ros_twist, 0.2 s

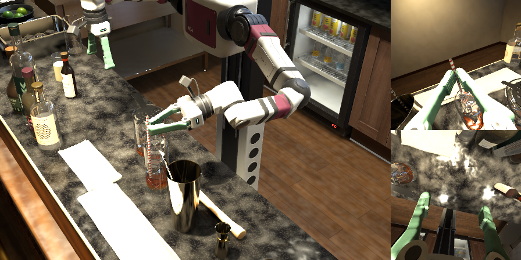R 518 54 238, 0 0 -100, 0 -100 0, 100. L 562 414 213, 96 -21 -18, -21 -98 1, 3. Camera 1030 1240 904, -47 -65 -59, -81 59 0

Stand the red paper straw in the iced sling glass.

right_twist: {linear: {x: 0.000, y: 0.000, z: 0.000}, angular: {x: 0.00, y: 0.00, z: 0.00}}
right_gripper: {position: 0.100}
left_twist: {linear: {x: 0.002, y: 0.000, z: -0.067}, angular: {x: 0.00, y: 0.00, z: 0.00}}
left_gripper: {position: 0.000}
